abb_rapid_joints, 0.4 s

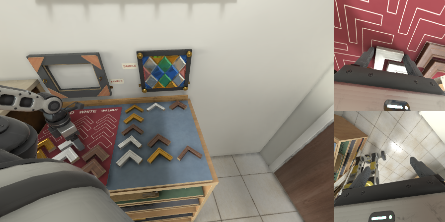R joints 29 110 -7 125 -62 98 -150, 273 -374 360, 0 0 -100, 0 -100 0, 110. L joints 59 109 -105 102 92 -45 -15, 177 563 43, 0 0 -100, -9 -100 0, 82. Torso joints 426. Base. Head 35 43. Camera 108 48 545, 60 42 -68, 57 -82 0
T_ROB_R: MoveAbsJ [28.9,110.3,-6.8,124.5,-61.8,98.2,-149.8], vmax, fine, tool0;
T_ROB_R: g_MoveTo 110.0;
T_ROB_L: MoveAbsJ [58.6,108.9,-104.6,101.6,92.1,-44.5,-14.5], vmax, fine, tool0;
T_ROB_L: g_MoveTo 81.9;
Set_torso [426.5];
Set_base [0.0,0.0,0.0];
Set_head [35.0,42.9];

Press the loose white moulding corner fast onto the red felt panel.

T_ROB_R: MoveAbsJ [29.0,110.3,-6.9,124.6,-61.8,98.2,-149.8], vmax, fine, tool0;
T_ROB_L: MoveAbsJ [58.7,110.6,-102.9,102.8,92.5,-46.5,-14.8], vmax, fine, tool0;
